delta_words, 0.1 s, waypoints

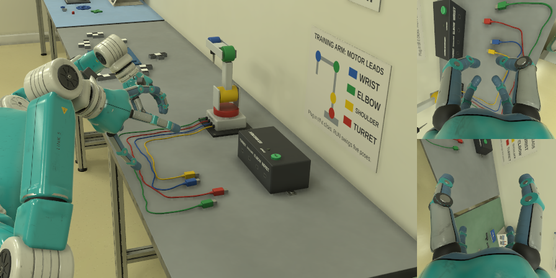R -110 450 1026, 61 58 54, 77 -25 -59, 126, tips 0 -73 123, 72 0 123, 0 72 123, -72 0 123. L -133 648 1566, 58 81 -11, -31 10 -94, 40, tips 0 30 122, 24 0 121, 0 -24 121, -24 0 121. Base. Camera 848, 0 42 91, 100 -1 0

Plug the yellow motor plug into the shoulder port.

R near 1 L right 17 down 33 near 2 tipaway 3 cw 1 open 6t500500501i506500502m500494502r494500502 B500500500
